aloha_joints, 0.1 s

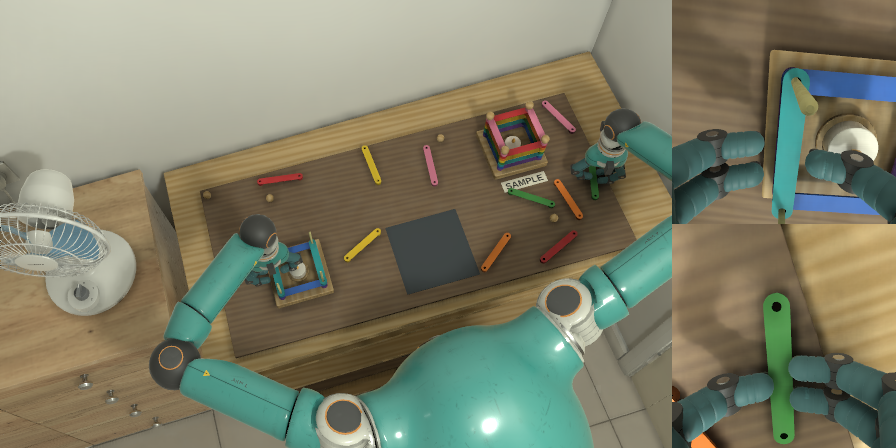R joints 94 115 -93 98 -74 65 -61, 386 -573 16, 0 -1 -100, -48 -88 0, 10, tips 0 -15 130, 12 11 131, -12 11 131. L joints 103 71 -71 107 -87 87 -40, 503 213 55, 0 0 -100, -15 -99 0, 26, tips 0 23 129, 12 -21 131, -12 -21 131. Torso joints 384. Base. Camera -129 252 1585, 40 -13 -91, -44 -90 -7
[1.794, 1.246, -1.246, 1.866, -1.510, 1.514, -0.692, 0.21, 0.000, 0.023, 0.129, 0.012, -0.021, 0.131, -0.012, -0.021, 0.131, 1.642, 2.011, -1.621, 1.712, -1.287, 1.130, -1.063, 0.08, 0.000, -0.015, 0.130, 0.012, 0.011, 0.131, -0.012, 0.011, 0.131, 0.384, 0.000, 0.000, 0.000]

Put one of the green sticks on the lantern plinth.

[1.799, 1.248, -1.243, 1.865, -1.505, 1.520, -0.692, 0.22, 0.000, 0.023, 0.130, 0.012, -0.021, 0.131, -0.012, -0.021, 0.131, 1.643, 2.013, -1.617, 1.713, -1.286, 1.135, -1.063, 0.00, 0.000, -0.012, 0.127, 0.012, 0.009, 0.129, -0.012, 0.008, 0.129, 0.384, 0.000, 0.000, 0.000]
